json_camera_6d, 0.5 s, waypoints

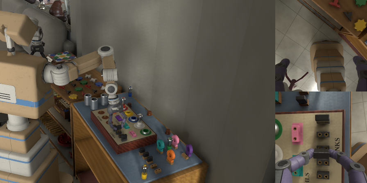R -107 200 1702, 15 94 31, -89 26 -37, 23, tips 0 -20 145, 0 20 146. L -676 -184 2066, -6 89 46, 97 16 -18, 126, tips 0 75 146, 0 -74 147. Base. Camera 1079, 6 -89 -46
{"right": {"position": [-0.107, 0.200, 1.702], "rotation": [0.429, 0.224, -0.875, -0.891, 0.262, -0.370], "gripper": 0.023, "thumb": [0.000, -0.020, 0.145], "index": [0.000, 0.020, 0.146]}, "left": {"position": [-0.676, -0.184, 2.066], "rotation": [0.228, -0.433, 0.872, 0.972, 0.159, -0.175], "gripper": 0.126, "thumb": [0.000, 0.075, 0.146], "index": [0.000, -0.074, 0.147]}, "base": [0.000, 0.000, 0.000]}

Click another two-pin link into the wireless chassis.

{"right": {"position": [-0.106, 0.195, 1.700], "rotation": [0.457, 0.242, -0.856, -0.886, 0.209, -0.414], "gripper": 0.008, "thumb": [0.000, 0.010, 0.130], "index": [0.000, -0.022, 0.121]}, "left": {"position": [-0.676, -0.184, 2.066], "rotation": [0.228, -0.433, 0.872, 0.972, 0.158, -0.176], "gripper": 0.126, "thumb": [0.000, 0.075, 0.146], "index": [0.000, -0.074, 0.147]}, "base": [0.000, 0.000, 0.000]}
